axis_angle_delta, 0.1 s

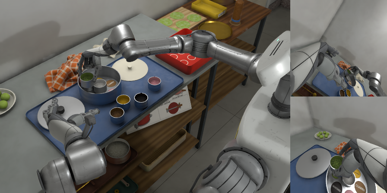R 780 14 124, -2 50 -87, 100 4 0, 34, tips 13 16 134, 17 84 135, 7 48 68, -11 47 60. L 536 295 325, 39 -87 -30, -91 -41 1, 104, tips 9 10 133, 25 -112 135, 6 -113 135, -11 -113 131. Base. Camera 27 688 966, 41 -59 -70, -82 -57 1

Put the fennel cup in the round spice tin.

right position: -0.1 0.0 -0.1; gripper: 1.9; thumb: 0.1 1.8 -0.2; index: 0.1 -1.8 -0.3; middle: 0.0 0.0 0.0; ring: 0.0 -0.1 0.0
left position: 0.0 0.0 0.0; rotation: 0.71 -0.66 -0.25 0.1
